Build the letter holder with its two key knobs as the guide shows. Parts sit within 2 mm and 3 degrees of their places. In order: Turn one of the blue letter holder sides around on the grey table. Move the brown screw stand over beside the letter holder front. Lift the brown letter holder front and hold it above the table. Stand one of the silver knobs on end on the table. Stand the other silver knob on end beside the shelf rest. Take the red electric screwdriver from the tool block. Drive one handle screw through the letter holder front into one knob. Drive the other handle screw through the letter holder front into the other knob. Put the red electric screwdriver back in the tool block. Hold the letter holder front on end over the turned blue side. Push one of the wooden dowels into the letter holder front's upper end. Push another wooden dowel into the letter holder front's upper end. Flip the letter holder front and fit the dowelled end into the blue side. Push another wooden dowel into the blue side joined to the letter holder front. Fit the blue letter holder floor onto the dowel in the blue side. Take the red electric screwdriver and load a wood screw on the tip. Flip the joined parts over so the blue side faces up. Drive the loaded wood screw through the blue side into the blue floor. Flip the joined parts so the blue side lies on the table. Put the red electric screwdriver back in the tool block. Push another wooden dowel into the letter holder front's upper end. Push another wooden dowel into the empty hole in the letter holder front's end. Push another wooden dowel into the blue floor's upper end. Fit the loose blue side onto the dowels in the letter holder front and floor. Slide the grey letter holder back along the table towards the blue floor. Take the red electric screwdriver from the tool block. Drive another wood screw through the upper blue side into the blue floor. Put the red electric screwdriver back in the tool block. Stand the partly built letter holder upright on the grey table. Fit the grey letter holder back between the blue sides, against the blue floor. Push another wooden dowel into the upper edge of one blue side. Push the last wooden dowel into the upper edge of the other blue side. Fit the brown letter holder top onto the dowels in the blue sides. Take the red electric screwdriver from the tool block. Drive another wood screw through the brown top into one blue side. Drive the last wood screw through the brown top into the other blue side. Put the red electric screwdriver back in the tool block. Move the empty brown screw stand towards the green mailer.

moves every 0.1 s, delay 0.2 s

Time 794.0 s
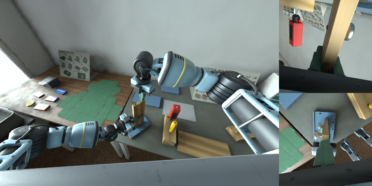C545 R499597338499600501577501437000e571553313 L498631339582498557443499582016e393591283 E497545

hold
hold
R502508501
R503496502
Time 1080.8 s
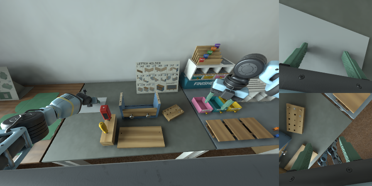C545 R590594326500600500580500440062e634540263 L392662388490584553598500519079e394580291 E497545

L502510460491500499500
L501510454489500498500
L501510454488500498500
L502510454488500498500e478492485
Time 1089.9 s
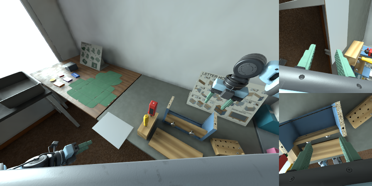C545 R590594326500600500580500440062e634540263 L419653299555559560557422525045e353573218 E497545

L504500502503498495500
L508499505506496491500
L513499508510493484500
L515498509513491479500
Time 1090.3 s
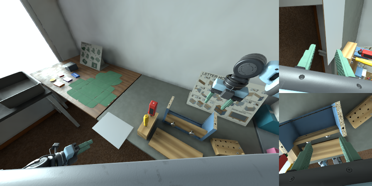C545 R590594326500600500580500440062e634540263 L421653301557551564548416523045e358582211 E497545

L515497510515490476500
L515497510515490477500e564553474
L513498509512491481500
L510498506508494487500
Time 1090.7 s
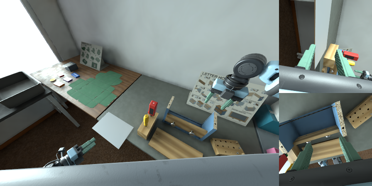C545 R590594326500600500580500440062e634540263 L426653304559523577521403512045e374600199 E497545

L505499503504497493500
hold
hold
hold
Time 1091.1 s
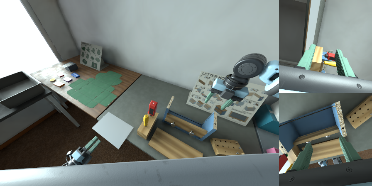C545 R590594326500600500580500440062e634540263 L430652306554500584500400500045e391612195 E497545

hold
hold
hold
L500499500
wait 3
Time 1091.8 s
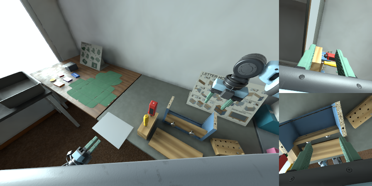C545 R590594326500600500580500440062e634540263 L430652307554500584500400500045e391612195 E497545

L502513504
L504526509
L507531514
L509528518500500501500
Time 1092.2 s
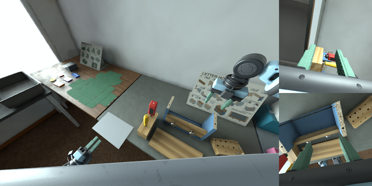C545 R590594326500600500580500440062e634540263 L430656308554500584500400500045e392613196 E497545

L513517522
L515506524
L516501524500500500500
L514500521
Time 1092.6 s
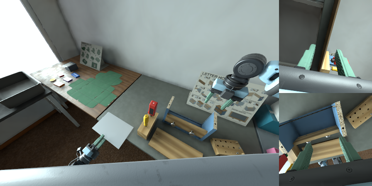C545 R590594326500600500580500440062e634540263 L436665317554500584500400500045e399620208 E497545

L508500513
hold
hold
hold
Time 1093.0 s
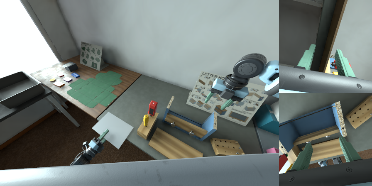C545 R590594326500600500580500440062e634539263 L440665323554500584500400500045e401622213 E497545

hold
L500500500500500500460
L500500500500500500460
L500500500500500500461
hold
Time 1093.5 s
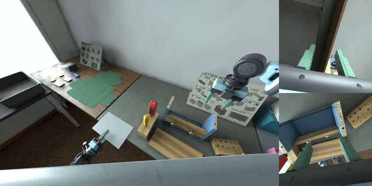C545 R590594326500600500580500440062e634540263 L440665323554500584500400500039e401622213 E497545

hold
hold
hold
hold
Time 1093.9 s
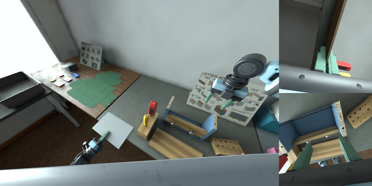C545 R590594326500600500580500440062e634540263 L440665323554500584500400500002e401622213 E497545

R487498505500499500495 L500489500
R473497510500498500487 L500477501499500500500e491495490
R463496513500497500500 L501468505497499500500
R460496514500496500493 L504463509493497501500
R459495514500496500500 L508458515488496502500
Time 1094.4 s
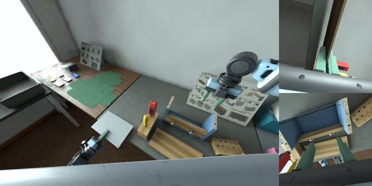C545 R583593329500600500581500442049e632538268 L440659324553502585501400501002e399621211 E497545

R459496514500496500493e476490531 L510457519484495502500
R459496515500496500500 L511456522482493502500
R459495516501496500492 L511457522481493503500
R459497515500496500500 L510460523479492503500e475475560
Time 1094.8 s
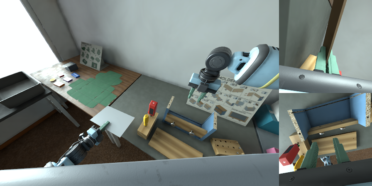C545 R563591336500600500585500448035e620534285 L444638332545523586502403525002e379610221 E497545

R459496515500497500493 L511461524477492504500e494484563
R460496514500497500500 L514464524475492504500e509489567
R460494514501496501493 L514463525474492504500
R459495515501496501500 L514462526474491504500
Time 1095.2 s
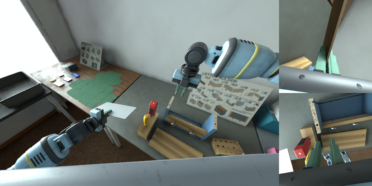C545 R547590342501600499587499452020e610533295 L449623341535550579502415552002e373603240 E497545

R459496515500496500495e463495520 L515462525474491504500
R459496515500496500500e461494518 L515462525474491504500
R460495514501497500495 L514461524475491504500
R465496512501497500500 L514461523476491504500
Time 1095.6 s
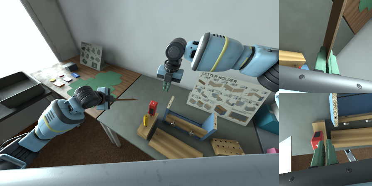C545 R527587349500600499591499458006e590530306 L456605353521582553497446584002e391593279 E497545

R472497510500497500500 L514463521477491504500e545454547
R485498506 L513466519479492504500e537446538
L511469517481493504500e531441530
R500500500 L510470516483493503500e529441522
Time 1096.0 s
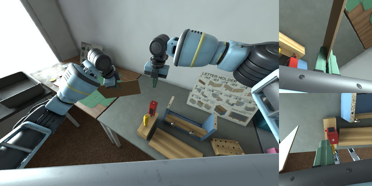C545 R515586354501600499592499461000e578530310 L463590362510597523488478597002e410573300 E497545

L509474514485494502500e530446515
L505483510491496501500e522464508
L501493504497498501500e509485503
hold
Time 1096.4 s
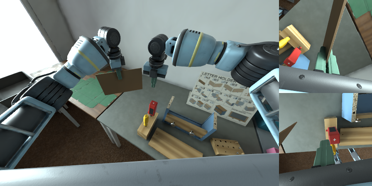C545 R515586354500600500592500461000e578530310 L467579368506600502480499598002e422551307 E497545

hold
L499499501
hold
L500500500
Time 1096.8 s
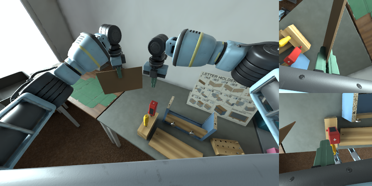C545 R515586354500600500592500461000e578530310 L467579368506600502480500598002e423551307 E497545

R501500500
hold
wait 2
L500500500499500500500 B500500496
B500499487
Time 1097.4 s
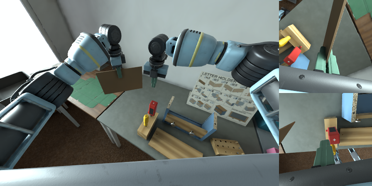C545 R516586354500600500592500461000e578530310 L466579368506600502480499598002e423551307 E497545

B501498475
B502498464
B502497453
B502496444
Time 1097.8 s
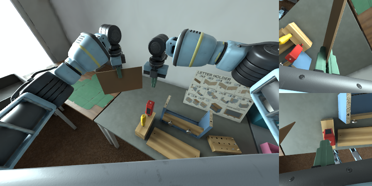C545 R516586354500600500592499461000e577530311 L467579368506600501480500598002e422551306 E497545

B502496436
R501500499 B503496430
B503496426
B503495423
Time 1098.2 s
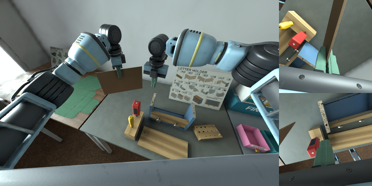C545 R516586354500600500592500461000e576530312 L466579368506600501480500598002e421551305 E497545

B503495422
B503495423
B503495426
B503496431
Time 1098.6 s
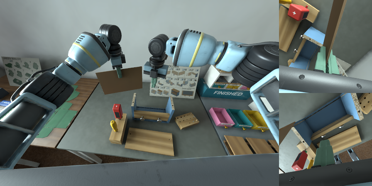C545 R516586354500600500592500461000e576530312 L466579368505600501480500598002e420551305 E497545

B502496438
B502497445
B502497454
B501498465
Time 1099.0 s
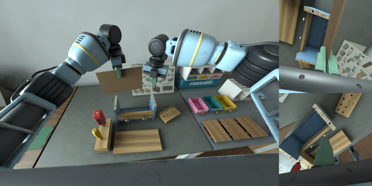C545 R516586354500600500592500461000e578530310 L466579368505600501480500598002e423551307 E497545

B501498477
B501499488
hold
hold
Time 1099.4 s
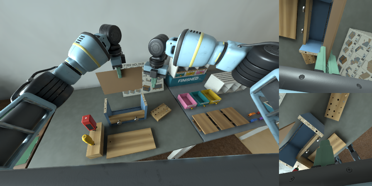C545 R516586354500600500592500461000e578530310 L466579368505600501480500598002e423551307 E497545

hold
hold
hold
hold
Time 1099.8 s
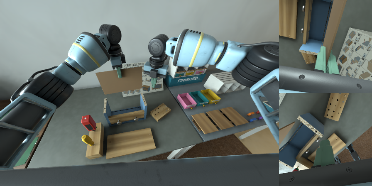C545 R516586354500600500592500461000e579530310 L466579368506600501480500598002e423551307 E497545

hold
R497505501 L498508500e496501499
R494508502 L497516501e492503499
R495507502 L496518501e492506499
L497516501
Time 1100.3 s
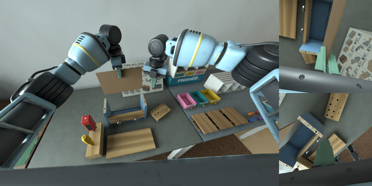C545 R515588354500600500592500461000e577531311 L466581368505600501480500598002e421551307 E497545

L499508500
hold
hold
hold
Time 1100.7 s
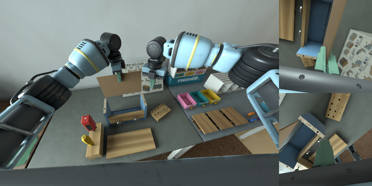C545 R514588354500600500592500461000e577532311 L465586368506600501480500598002e420553307 E497545

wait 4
R499500500
hold
hold
hold
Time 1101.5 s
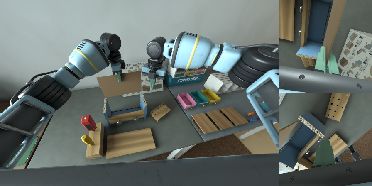C545 R514589354500600500592500461000e577532311 L465586368506600501480500598002e420553307 E497545

L501504499500499499500
L501507498501499498500
L500506498500499498500
hold
hold
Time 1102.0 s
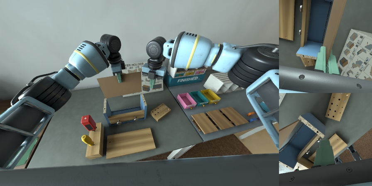C545 R514589354500600500592500461000e576532311 L465588368507600502479500598002e419555306 E497545

hold
L501501499
L502503498
L501503500
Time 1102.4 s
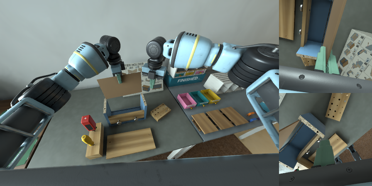C545 R514589354500600500592500461000e577532311 L465589368508600501478501598002e419556306 E497545

L500502502
L499501502
L499501502
L500501501
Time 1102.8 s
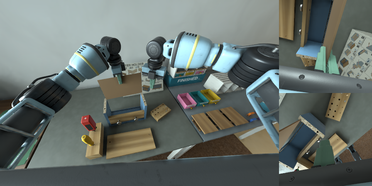C545 R514589354500600500592500461000e577532311 L466590368508600501478501598002e419556306 E497545

L501501498
L501502497501500501500
L500502497
L498502500500500500500
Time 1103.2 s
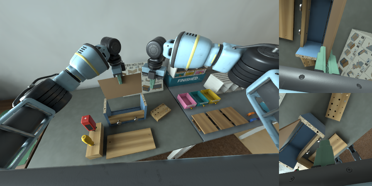C545 R514589354500600500592500461000e577532311 L466590368508600501478501598002e419556306 E497545

L497501502
L498502501
L498502500
L499501499
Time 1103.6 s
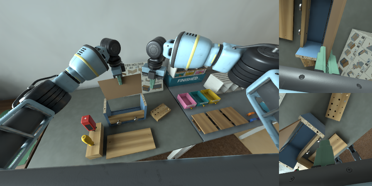C545 R514589354500600500592500461000e577532311 L465591368508600502478500598002e418557306 E497545

hold
hold
hold
L500501500499501501500
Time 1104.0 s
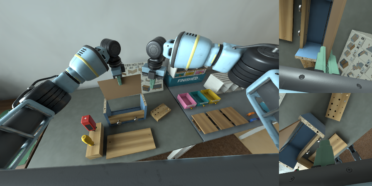C545 R514589354500600500592500461000e577532311 L465592367507600502478500598002e418558306 E497545

L500502499499501502500
L501501499499501502500
L501501500499500502500
hold
L500501500
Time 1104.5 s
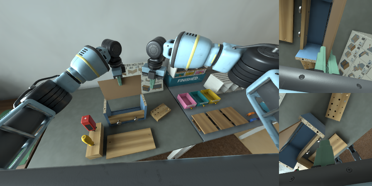C545 R514589354500600500592500461000e577532311 L465592367505600500480501598002e420557306 E497545

L500501500500499501500
L500500501
hold
L500501501500499501500
L500501501500499501500
